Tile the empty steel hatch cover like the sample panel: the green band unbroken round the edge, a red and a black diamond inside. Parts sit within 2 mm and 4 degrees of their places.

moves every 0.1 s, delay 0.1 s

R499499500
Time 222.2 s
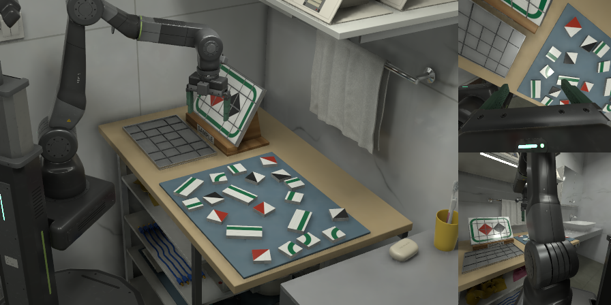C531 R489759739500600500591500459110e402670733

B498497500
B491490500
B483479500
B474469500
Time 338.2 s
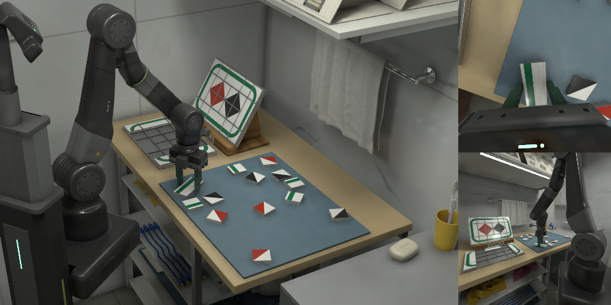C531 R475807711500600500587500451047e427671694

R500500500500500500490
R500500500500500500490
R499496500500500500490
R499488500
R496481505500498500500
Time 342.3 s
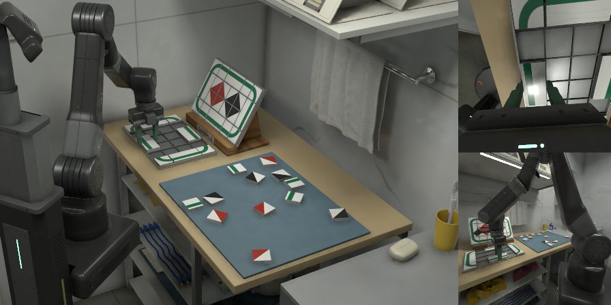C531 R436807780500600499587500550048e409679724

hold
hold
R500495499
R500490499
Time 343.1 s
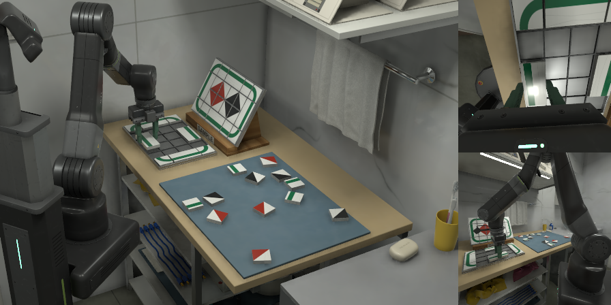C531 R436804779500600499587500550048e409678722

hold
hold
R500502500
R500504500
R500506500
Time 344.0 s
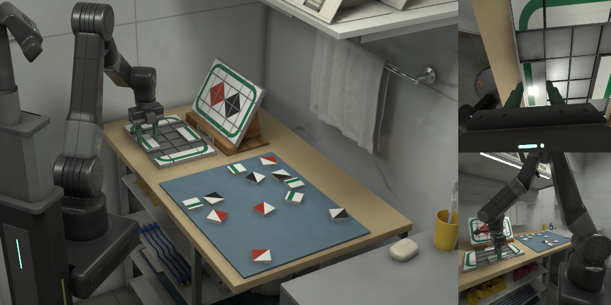C531 R436807780500600499587500550048e409679724

R500502499
hold
hold
R500499499
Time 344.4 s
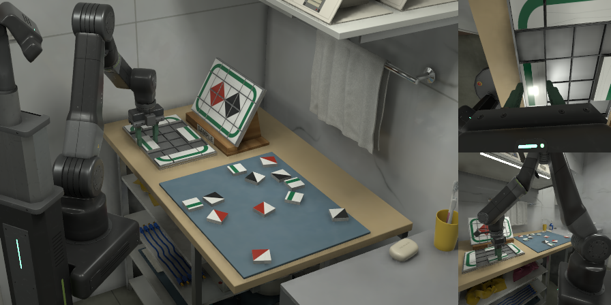C531 R436808780500600499587500550048e409680725

hold
R500499499500500500510
hold
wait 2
R500498499
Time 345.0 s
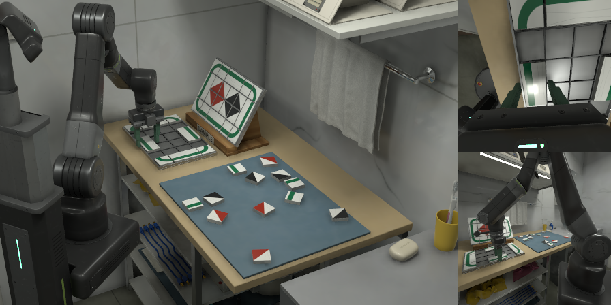C531 R436808780500600499587500550058e410680725

R499492499
R500485497
R505481488
R511481476
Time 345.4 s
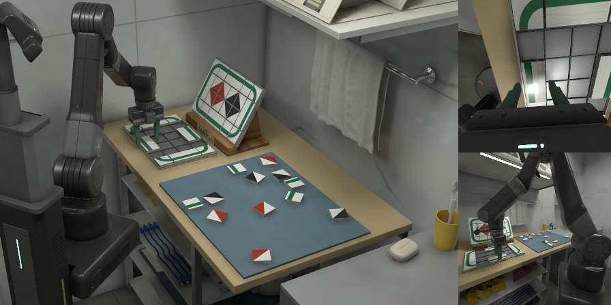C531 R436804779500600499587500550058e409677720

R516483465
R519487457
R520490453500501500500
R521492453
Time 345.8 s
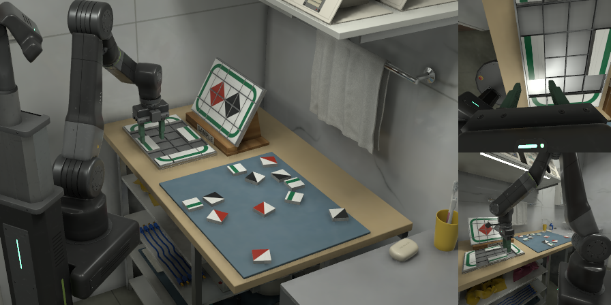C531 R444797764500600500587500550058e411672706

R521493453
R521495453
R521496453
R521497453
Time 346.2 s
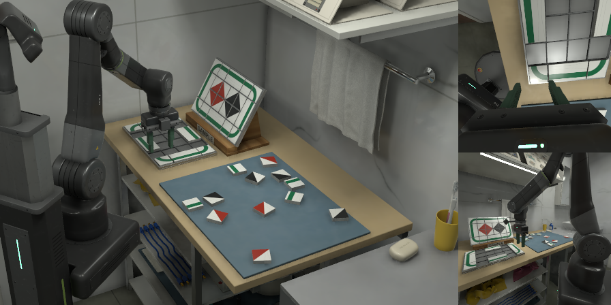C531 R452795746500600500587500549058e411669697

R521498452
R522499452
R522500453
R521501453
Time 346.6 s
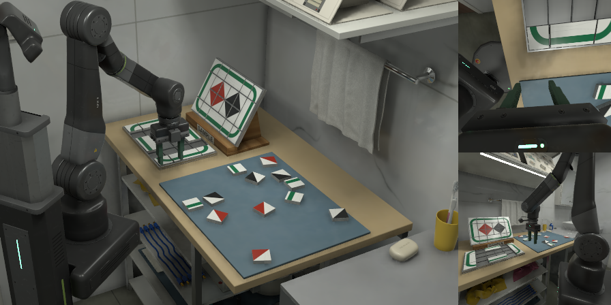C531 R463794724500600500587500549058e412667686

R521502453500501499500
R522503453
R521505454
R520507457499500500500
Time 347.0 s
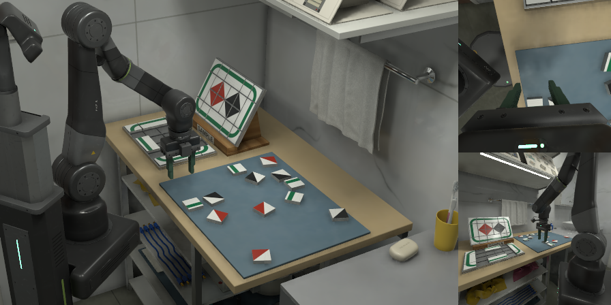C531 R472795704500600501588499548058e415667682

R517508463
R514510471
R509511481
R505510489
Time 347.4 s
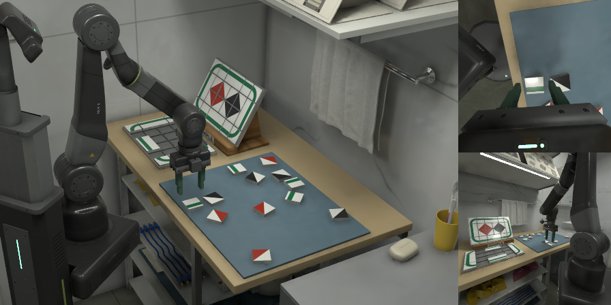C531 R479799690500600501588500548058e422669682

R502506496
R500502499
hold
hold
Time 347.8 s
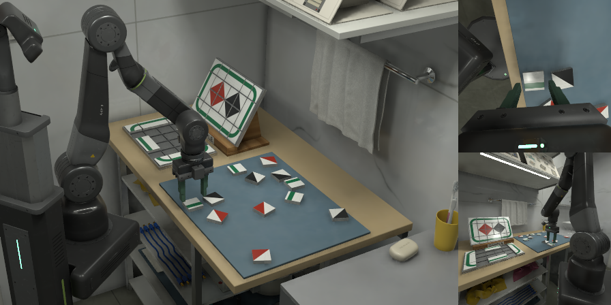C531 R480801688500600501588500548058e424669682

hold
hold
R499500501
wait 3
R499504501
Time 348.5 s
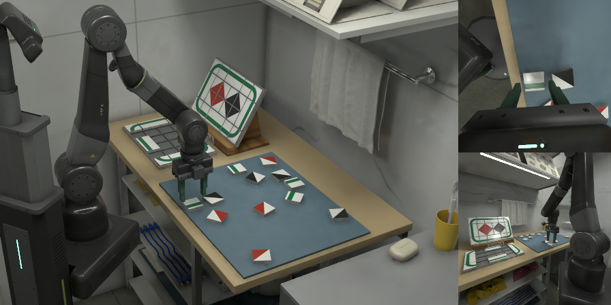C531 R480801688500600500588500548058e424669682

R499509500
R499511500
R499510500
R499507500
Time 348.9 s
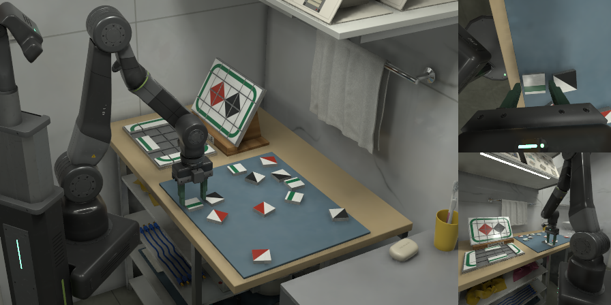C531 R480805688500600500588500548058e427670684

R499505500
hold
hold
R500500500
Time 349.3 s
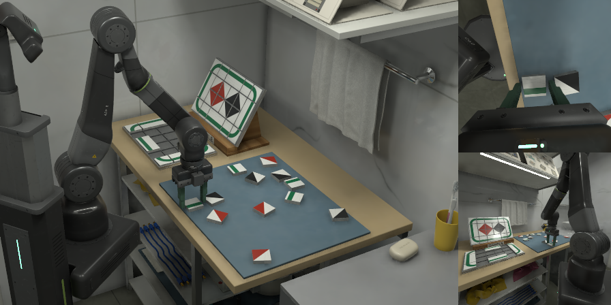C531 R479807688500600500588500548058e429671685

hold
R499500500500500500460
R499499500500500500460
R499499500500500500460
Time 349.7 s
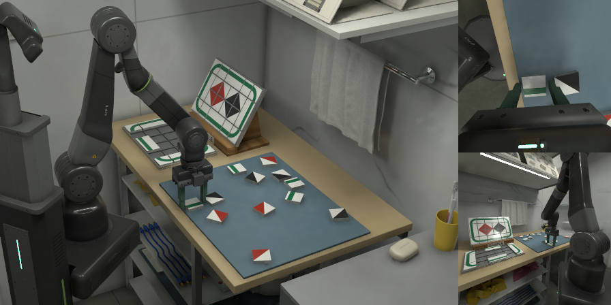C531 R479807688500600500588500548058e429671685

hold
hold
R500500500500500500490
R500499500500500500490
R499492500500500500490
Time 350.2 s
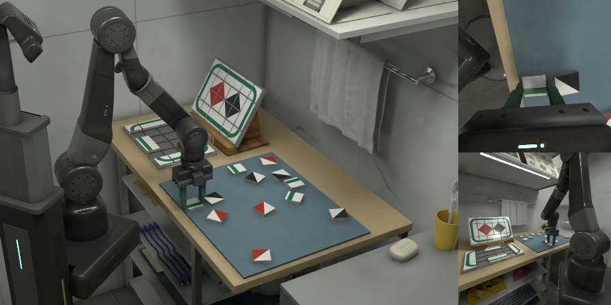C531 R480807688500600500588500548047e429671685

R499484503
R498481514500495499500
R496482527500490500500
R494486540500486500500
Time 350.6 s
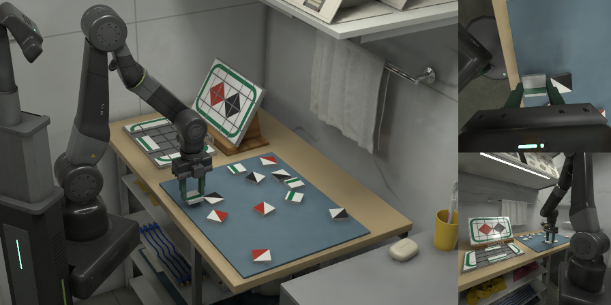C531 R479801692500600500585500553047e424669683

R493490549500483500500
R492493553500481500500
R492494553501481501500
R493496553501481501500
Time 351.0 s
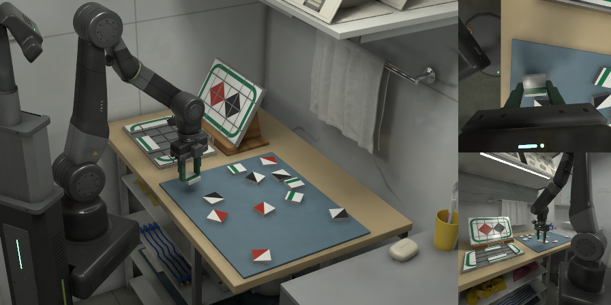C531 R475796715500600500567500574047e419669689

R493497553501481500500
R492498554501481500500
R492498553501481500500
R493499553501481501500
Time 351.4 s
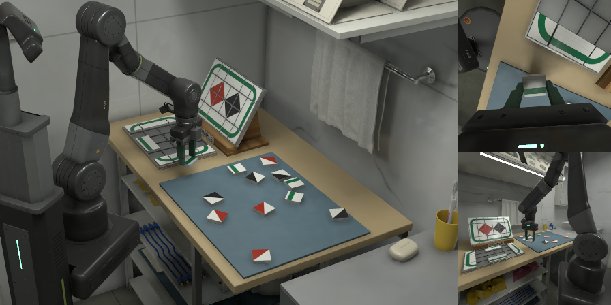C531 R472795738500600500543500590047e420671698

R493499553501482501500
R493500553500482500500
R492500553500481500500
R492501553501481500500
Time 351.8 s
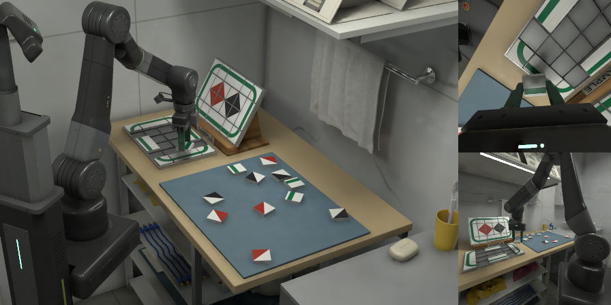C531 R468795761500600499517501599047e421675710

R493501552501481500500
R493502552501481500500
R492502552501481500500
R492503552501481500500
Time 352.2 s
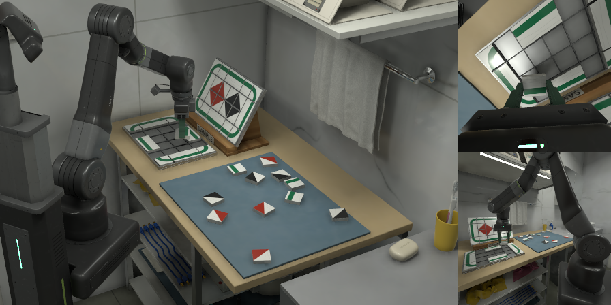C531 R465796783500600500489500599047e422681724

R493504552500482500500
R493505550500482500500
R493506548501483500500
R494507541501485500500
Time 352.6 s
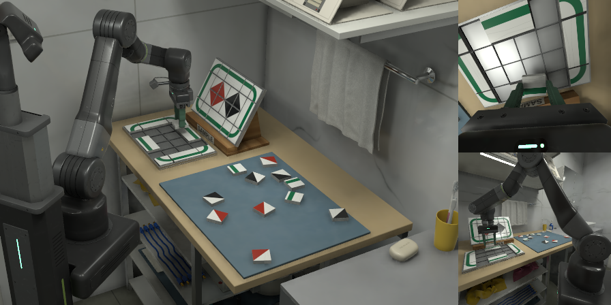C531 R462798803500600499465501594047e422688735

R495508532501488500500
R497508521501492500500
R498507513501496500500
R499505505500498500500
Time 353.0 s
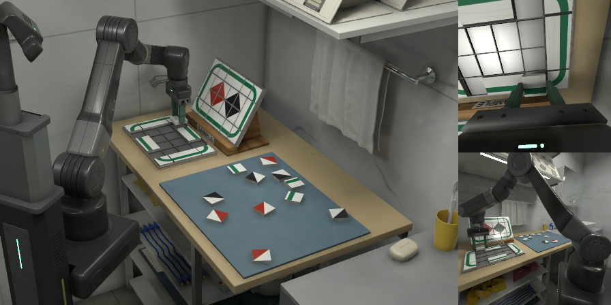C531 R460802816500600500451500587047e422697745

R500501501
hold
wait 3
R500499498
hold
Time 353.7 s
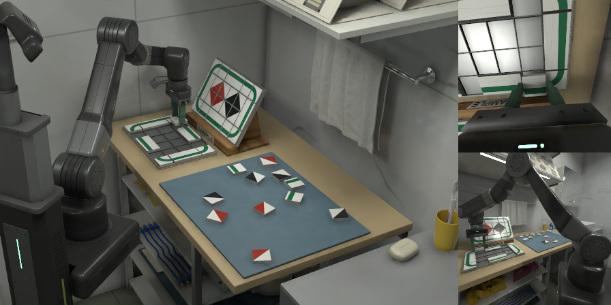C531 R460803816500600499450500587047e422697746

R500499498
hold
hold
hold
R500501499
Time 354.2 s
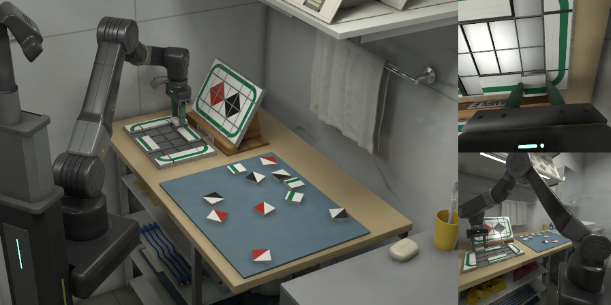C531 R460803816500600499450500587047e422697746

R500503499
R500505499
R500505499
R500505499
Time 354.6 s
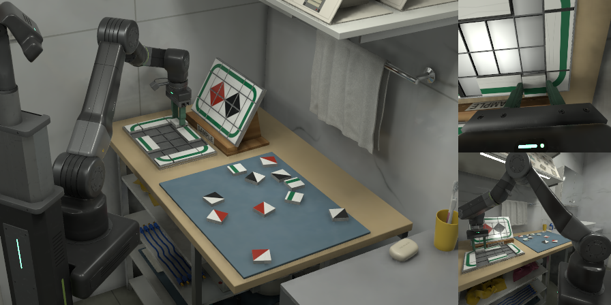C531 R460805816500600499450500587047e422698746

R500504499
R500502499
R500501499
hold
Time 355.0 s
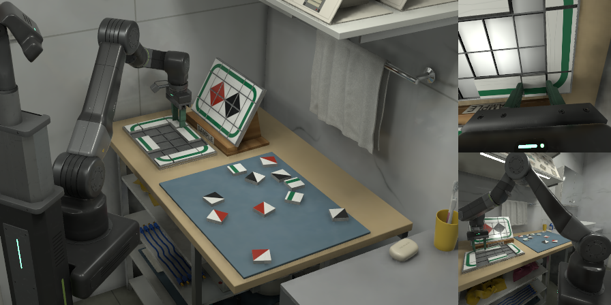C531 R460807816500600499450500587047e422699747

hold
hold
R500499499500500500511
hold
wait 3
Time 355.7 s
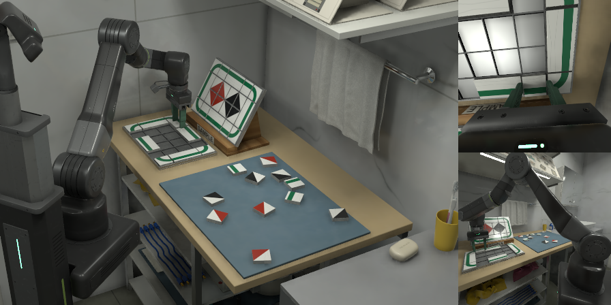C531 R460807816500600499450500587058e423699747

hold
R499495500
R499488499
R503482493501503500500
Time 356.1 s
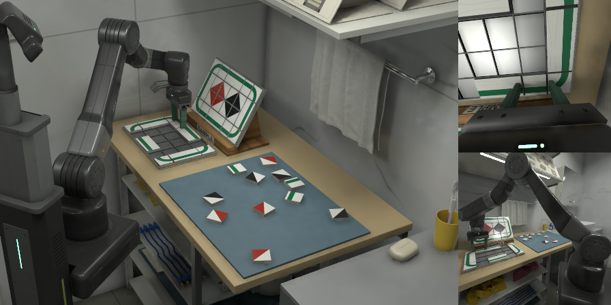C531 R460806816500600499450500587058e422698746

R509481481500507500500
R516484469500512500500
R521488460500516500500
R524490455500518500500
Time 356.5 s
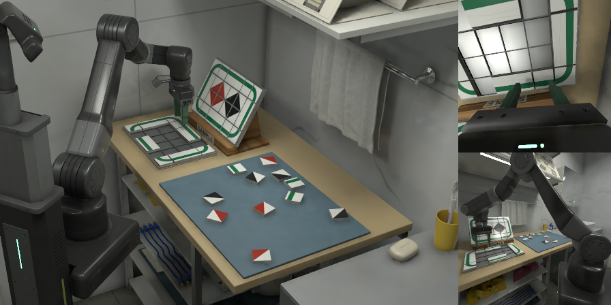C531 R465799807500600500462500592058e424691737

R525492454500518500500
R527494454500518500500
R528495454500518500500
R529496456499518500500
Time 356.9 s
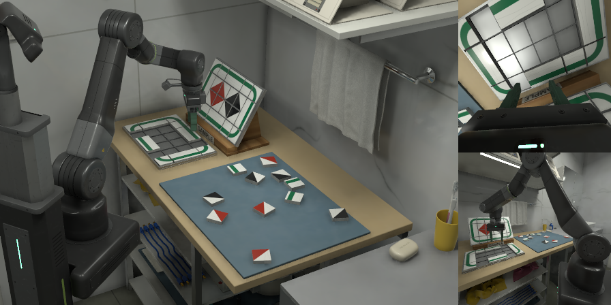C531 R477796787500600501488499599058e429685726

R529496457499518500500
R531497458500518500500
R533497458500518500500
R535498460499518500500
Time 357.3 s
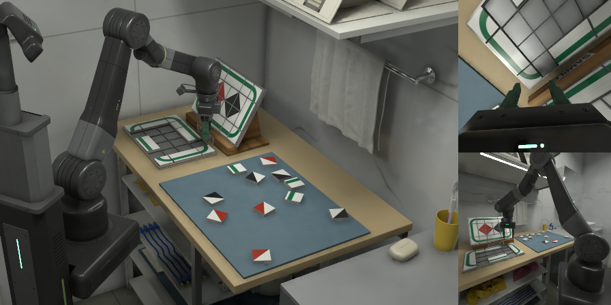C531 R488795772499600501512499599058e433683720

R536499461499518499500
R537500463500518499500
R538500464500518500500
R539500465499517500500
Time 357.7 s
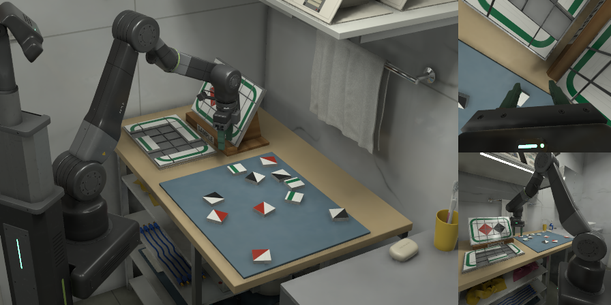C531 R504794755500600501538500592058e441683714

R540500466499517499500
R541501468500517499500
R542502469500517500500
R542503469500516500500
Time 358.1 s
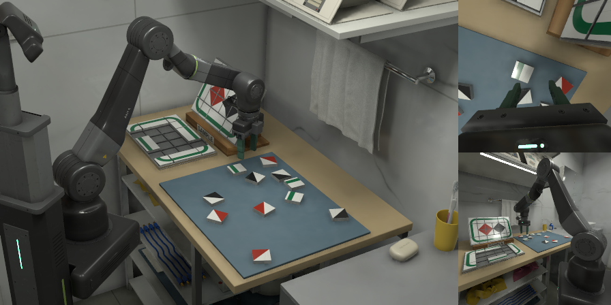C531 R522795742500600501560500580058e451686710

R543503470500516499500
R542504471499516499500
R541505473499516499500
R537507476500514499500
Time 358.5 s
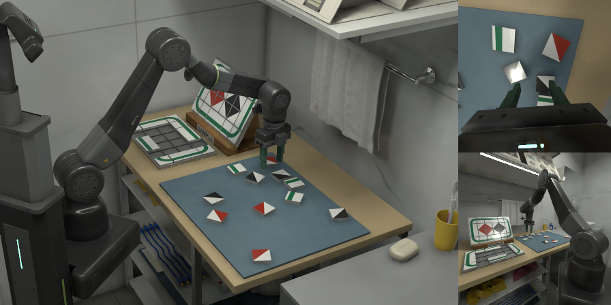C531 R541797729500600500578500563058e464693706

R530508480500511500500
R522508486500508500500
R514508492500505499500
R506509495500503499500
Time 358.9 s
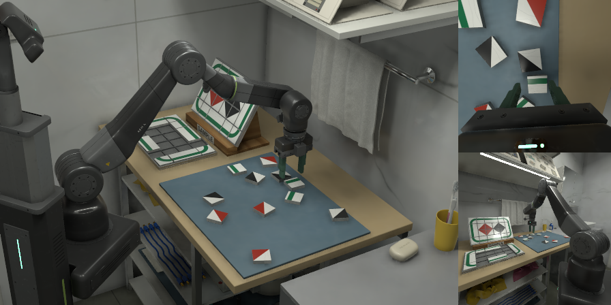C531 R555800721499600500587501549058e474701704

R501509498
R499509500
R499507500
R499505500
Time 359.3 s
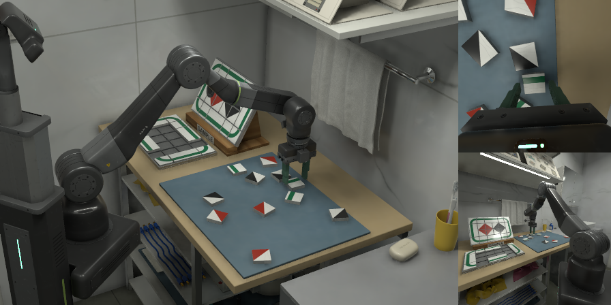C531 R557805720500600500589500546058e476704704

R499503499
R499502500
hold
hold
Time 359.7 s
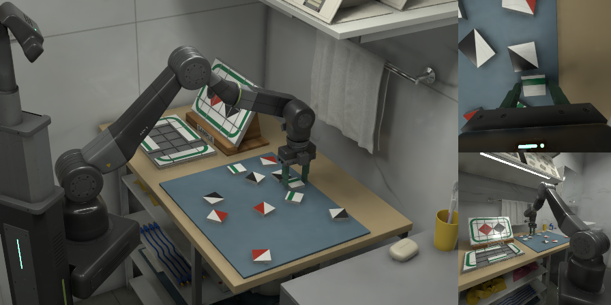C531 R557807720500600500589500546058e477704704

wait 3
R498499500
R497499500
hold
hold
